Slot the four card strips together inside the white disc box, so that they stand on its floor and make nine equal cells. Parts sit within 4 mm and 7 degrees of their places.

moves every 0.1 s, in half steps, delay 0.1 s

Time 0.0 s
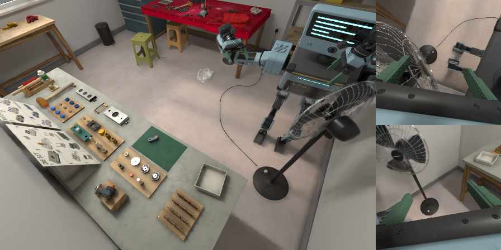C553 R563646472533542416409491460110e565689552 L655636414475596510542501591110e715635375

hold
R500496500 L500496500
R501486502e498492497 L501486502e497490502
R501474502e498480494 L501474502e498478504
R501464502e498470494 L501464502e504466505
R500456500e496460495 L501456502498500501500e503458508
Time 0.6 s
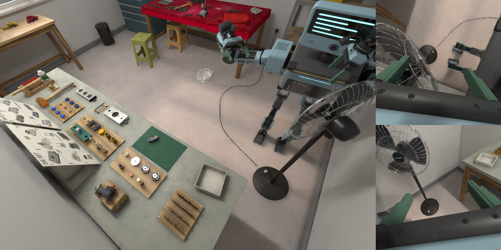C553 R563640473533542416409491460110e564685551 L655631414475596510542502591110e715630376

R500448500498500501500e496452498 L500448500e503452510
R500452500e499454498 L500452500e503454510
R500458500e499460498 L500458500e505458506
R500456500e499458498 L500458500e503458508
R500458500e500460500 L500460500e505460506
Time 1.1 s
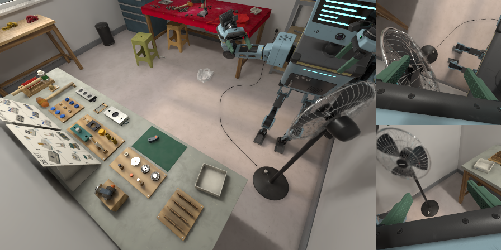C553 R563626473533542415409490460110e563672550 L655616415475596509542502591110e716618379

R501460502e500462500 L500460500e504460505
R500460500e500460500 L500458500e504458505
R500458500e501456502 L500456500e503456508
R500458500e501458502 L500458500e503458508
R500460500e500460500 L501460502e505460506
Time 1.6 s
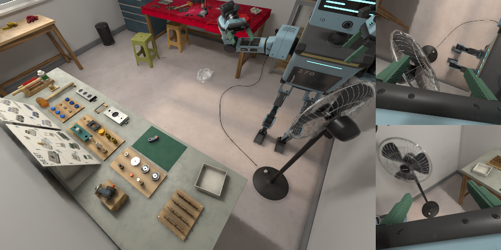C553 R563614473533542415409490460110e564661550 L655605415475596509542502591110e717606380

R500460500e500462500 L500462500e505462506
R500464500e501466502 L500466500e504466505
R500466500e503466500 L500466500e504466505
R500466500e504464502 L499466498e505464504
R499474498e506468501 L499472498e510466503
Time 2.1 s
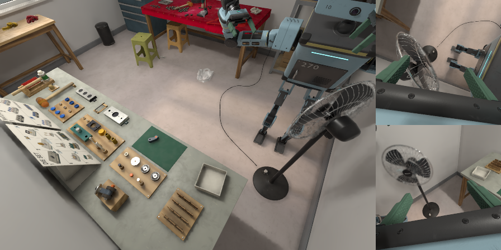C553 R563605473533542415409490460110e564650551 L655596415475596509542502591110e718596382

R498486497502500499500e503480498 L499484496502500499500e507478500
R498498497e500494497 L498498494
R498502497e499500498
hold
hold
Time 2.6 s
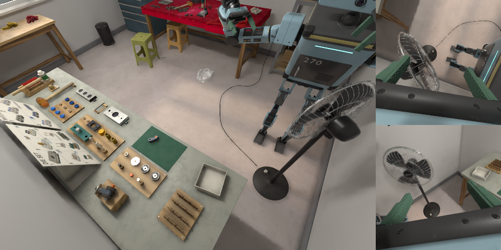C553 R563604472533542416409491459110e565648550 L655594414475596510542501591110e719594382

hold
hold
B501499500
B502496501
B503493502
B504490502
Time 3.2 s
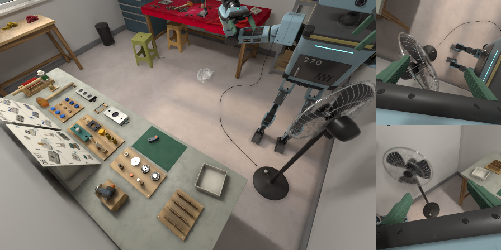C553 R562603472533542416409491459110e563648550 L654594414475596510542501591110e718593382

B505487503
B507484503
B508482504
B509479505
B510477505
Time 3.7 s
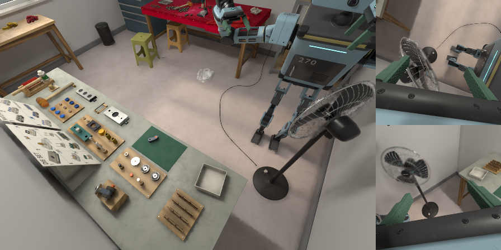C553 R552603471535542416410491458110e552648549 L645594415475596509541502591110e709593384

B511475505
B511472506
B512470507
B514469507
B515468507
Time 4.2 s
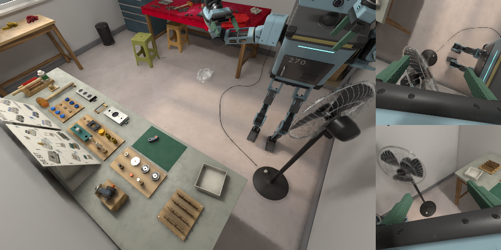C553 R537603471536542417411491456110e534648548 L631594416475596509539502592110e695593386

B515466507
B515464508
B515463508
B516463508
B517462509
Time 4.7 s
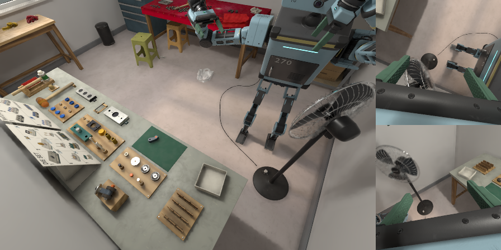C553 R517603468539542418412491454110e511648546 L612594416475596508536502593110e677593389

B517461509
B517461508
B517462508
B516462509
B516462509
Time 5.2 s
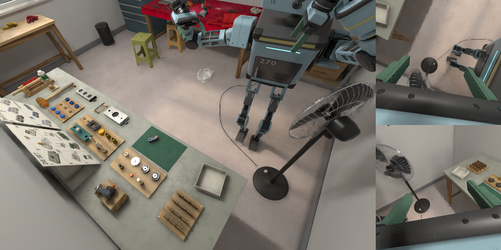C553 R492603465542542420414491450110e486648542 L590594416474596507532502595110e657593391

B516463508
B516464508
B515465508
B514466507
B514468507
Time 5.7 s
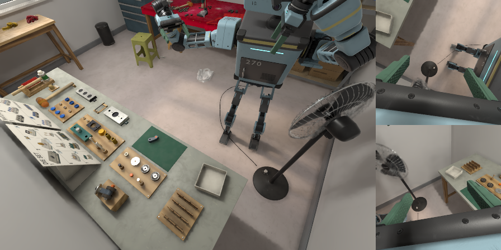C553 R474603461544542421415491448110e463648538 L572594415474596507530502595110e639593393

B513469507
B512471506
B512473506
B511476505
B510478505
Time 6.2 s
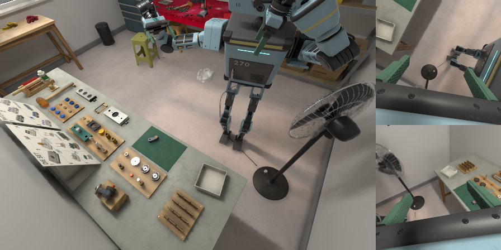C553 R457603458546542422416491446110e445648535 L557594415474596506527502596110e624593393

B508480504
B507483504
B506486503
B505488503
B504491502
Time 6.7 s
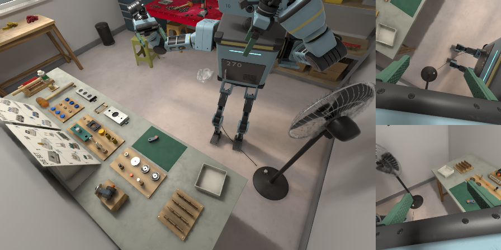C553 R447603455547542423417491444110e435648533 L547594414474596505526502597110e616593393

B503494501
hold
B503499500
B509499500
B520498500
